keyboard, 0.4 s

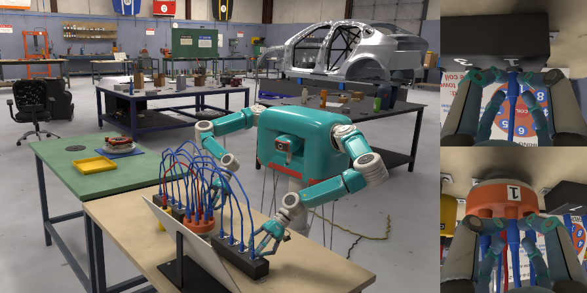R -23 689 1474, -37 72 -59, 26 -53 -81, 27, tips 0 -16 121, 15 0 121, 0 24 122, -25 0 122. L 144 720 1174, -62 70 -35, 78 53 -32, 26, tips 0 15 120, 16 0 122, 0 -24 122, -25 0 122. Base. Camera 803, 1 28 96, 100 -2 0

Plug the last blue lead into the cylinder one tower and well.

R> d13 r20 w21 z20 thumb 0 -2 0 index 3 0 0 middle 0 -5 1 ring 7 0 1 L> d44 r33 w24 k1 e1 l1 z22 thumb 0 4 2 index 2 0 1 middle 0 5 1 ring 5 0 1
